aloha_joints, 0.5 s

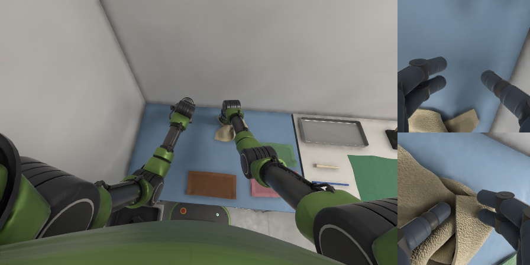R joints -13 28 45 5 -63 79, 661 -157 842, 35 -50 -79, 19 -78 59, 29, tips 0 -23 145, 12 23 146, -12 23 146. L joints -14 9 84 -19 -46 -153, 618 115 916, 17 0 -99, 98 8 17, 37, tips 0 28 145, 12 -26 147, -12 -27 147. Torso joints 767. Base. Head 6 63. Camera 98 6 1752, 45 5 -89, 10 -99 0
[-0.253, 0.163, 1.462, -0.336, -0.808, -2.677, 0.29, 0.000, 0.028, 0.145, 0.012, -0.026, 0.147, -0.012, -0.027, 0.147, -0.231, 0.492, 0.785, 0.091, -1.105, 1.385, 0.23, 0.000, -0.023, 0.145, 0.012, 0.023, 0.146, -0.012, 0.023, 0.146, 0.767, 0.000, 0.000, 0.000, 0.101, 1.100]

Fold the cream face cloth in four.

[-0.253, 0.164, 1.461, -0.335, -0.808, -2.678, 0.30, 0.000, 0.028, 0.146, 0.012, -0.027, 0.147, -0.012, -0.027, 0.147, -0.243, 0.502, 0.753, 0.061, -1.080, 1.409, 0.18, 0.000, -0.017, 0.143, 0.012, 0.018, 0.145, -0.012, 0.018, 0.145, 0.767, 0.000, 0.000, 0.000, 0.103, 1.100]
